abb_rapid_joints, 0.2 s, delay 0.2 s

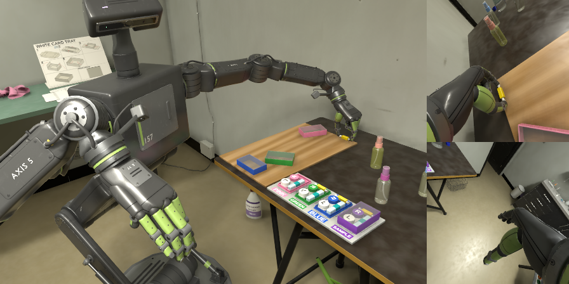R joints 46 75 -12 131 78 -98 43, 380 -327 249, 0 0 -100, 100 0 0, 96, tips 15 -12 123, 21 106 124, 4 106 125, -13 107 122, -28 104 102. L joints 81 70 -105 40 143 -57 -74, 479 621 25, 0 0 -100, -90 43 0, 28, tips 15 -18 124, 15 -76 125, 6 -45 67, -10 -42 59, -22 -40 54. Torso joints 301. Base. Camera 709 -628 620, -51 74 -44, 84 53 -8
T_ROB_R: MoveAbsJ [46.5,75.2,-12.1,130.6,77.5,-97.8,42.6], vmax, fine, tool0;
T_ROB_R: g_MoveTo 96.0;
T_ROB_R: Set_thumb [14.9,-12.0,123.1];
T_ROB_R: Set_index [21.1,105.6,124.2];
T_ROB_R: Set_middle [3.9,106.3,125.3];
T_ROB_R: Set_ring [-12.6,106.7,121.6];
T_ROB_R: Set_little [-28.2,104.3,102.2];
T_ROB_L: MoveAbsJ [81.3,70.3,-104.7,39.9,143.1,-57.4,-73.7], vmax, fine, tool0;
T_ROB_L: g_MoveTo 27.5;
T_ROB_L: Set_thumb [14.9,-17.5,124.3];
T_ROB_L: Set_index [15.2,-75.5,125.4];
T_ROB_L: Set_middle [6.2,-44.6,66.6];
T_ROB_L: Set_ring [-9.8,-41.6,59.2];
T_ROB_L: Set_little [-21.6,-40.4,53.9];
Set_torso [301.0];
Set_base [0.0,0.0,0.0];

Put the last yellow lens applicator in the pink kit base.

T_ROB_L: MoveAbsJ [86.8,72.6,-104.5,43.6,137.3,-59.4,-68.9], vmax, fine, tool0;
T_ROB_L: g_MoveTo 12.2;
T_ROB_L: Set_thumb [15.1,-24.2,123.6];
T_ROB_L: Set_index [15.9,-68.9,124.6];
T_ROB_L: Set_middle [6.2,-44.6,66.5];
T_ROB_L: Set_ring [-9.9,-41.0,59.8];
T_ROB_L: Set_little [-21.1,-40.2,54.5];
Set_base [-0.1,0.0,0.0];
